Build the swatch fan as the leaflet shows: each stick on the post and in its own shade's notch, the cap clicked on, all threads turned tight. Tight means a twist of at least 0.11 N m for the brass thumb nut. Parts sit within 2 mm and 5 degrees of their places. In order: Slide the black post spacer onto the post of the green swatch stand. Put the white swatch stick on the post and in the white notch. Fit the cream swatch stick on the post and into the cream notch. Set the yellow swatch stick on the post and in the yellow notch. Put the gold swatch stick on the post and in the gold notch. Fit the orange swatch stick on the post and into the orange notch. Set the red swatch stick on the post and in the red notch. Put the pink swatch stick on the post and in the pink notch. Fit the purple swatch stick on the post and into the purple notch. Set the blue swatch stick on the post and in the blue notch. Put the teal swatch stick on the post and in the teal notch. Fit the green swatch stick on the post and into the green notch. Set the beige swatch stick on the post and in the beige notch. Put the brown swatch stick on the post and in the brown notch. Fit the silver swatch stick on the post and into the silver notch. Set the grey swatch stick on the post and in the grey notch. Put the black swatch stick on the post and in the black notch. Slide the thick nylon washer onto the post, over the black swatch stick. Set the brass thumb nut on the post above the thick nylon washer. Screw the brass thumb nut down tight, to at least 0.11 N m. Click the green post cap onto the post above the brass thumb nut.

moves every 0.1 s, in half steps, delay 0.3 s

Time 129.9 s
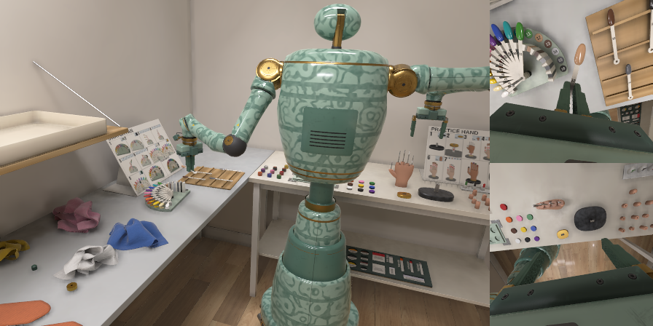C519 R706590627500600500597500476110e719518558 L435636615501600501580499561007e489586567

L467506467499514502500
L484508482
L494506493499502502500
hold
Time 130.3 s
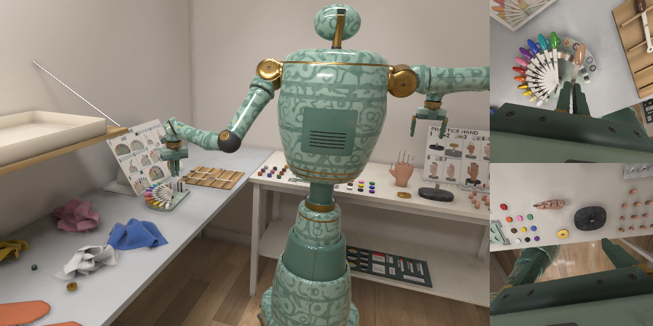C519 R706590627500600500597500476110e719518558 L424637603501600500588499547007e485582565

hold
hold
hold
hold
hold
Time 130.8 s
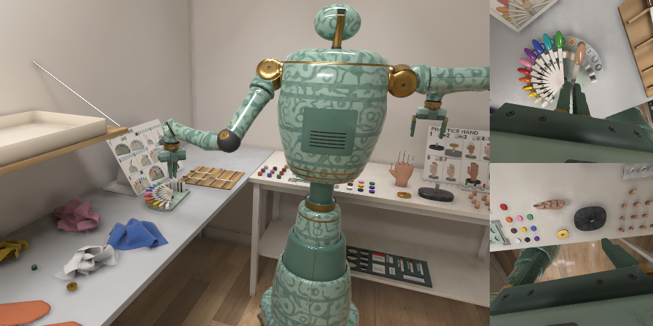C519 R706590627500600500597500476110e719518558 L423638602500600500589500546007e485582565

L489500504
L479502508
L473504510
L476504509
L487506505
L495510502
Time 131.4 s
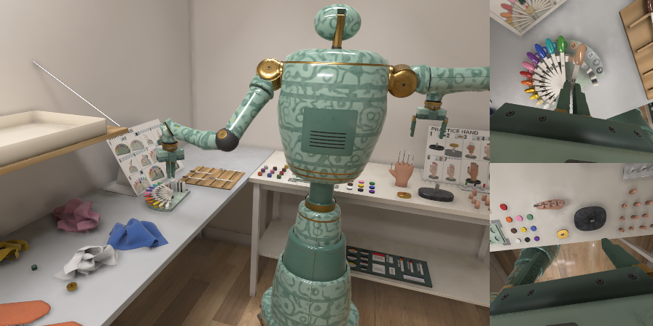C519 R706590627500600500597500476110e719518558 L420639603500600500589500546007e482582567

L500514500
L500518500
L500528500
L500536500
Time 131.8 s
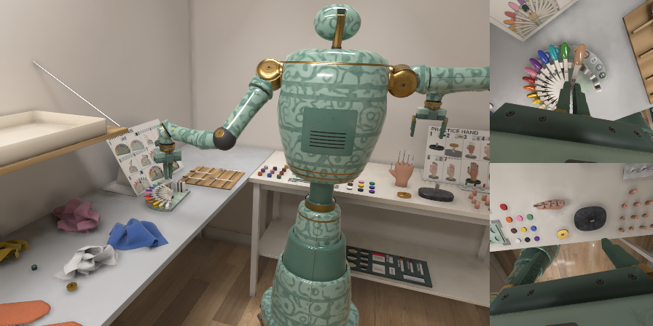C519 R706590627500600500597500476110e719518558 L418641604500600500589500546007e481582569

L500534500
L498528499500498500514
hold
hold
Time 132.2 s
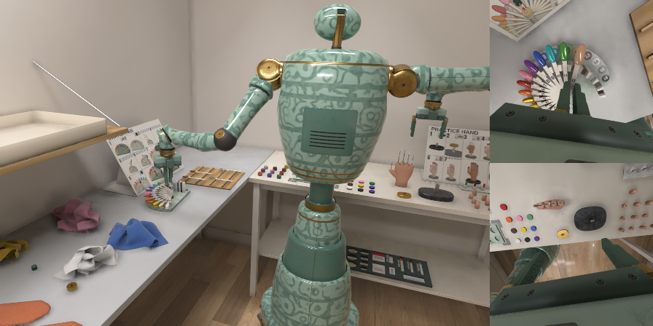C519 R706590627500600500597500476110e719518558 L418648604500600500589500546007e481583571

hold
hold
L500488500
L502474501
L506458510500496500500
